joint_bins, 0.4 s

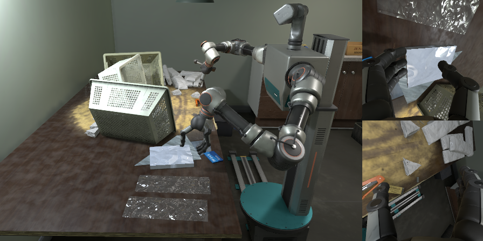R joints 87 73 -82 123 -129 115 -41, 460 -499 928, 21 -66 -72, -26 -75 61, 126, tips 0 -75 145, 23 74 147, 0 74 147, -23 74 147. L joints 35 52 -19 111 -128 102 35, 551 365 857, 37 5 -93, 92 12 38, 59, tips 0 39 145, 23 -38 146, 0 -38 146, -23 -37 146. Torso joints 596. Base. Camera 586 1381 1429, 1 -91 -41, -100 -1 1

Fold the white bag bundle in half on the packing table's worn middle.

128 128 128 128 128 128 128 255 128 128 128 128 128 128 128 128 128 128 128 128 128 128 128 128 128 128 128 121 128 128 128 128 128 128 128 128 128 128 128 128 128 128 77 128
